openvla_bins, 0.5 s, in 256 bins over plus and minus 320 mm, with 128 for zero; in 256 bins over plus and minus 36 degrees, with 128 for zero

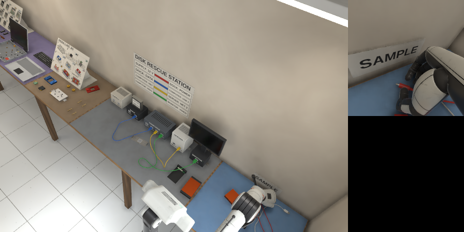R 585 539 1709, -10 37 92, 99 7 8, 11, tips 24 43 155, 25 88 157, 9 62 105, -14 57 94, -31 55 84. Base. Camera 1550, 11 -67 -73

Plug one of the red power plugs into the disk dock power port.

126 127 128 128 126 124 0 128 130 128 128 125 128 128 128 128 128 128 128 128 128 128 128 128 128
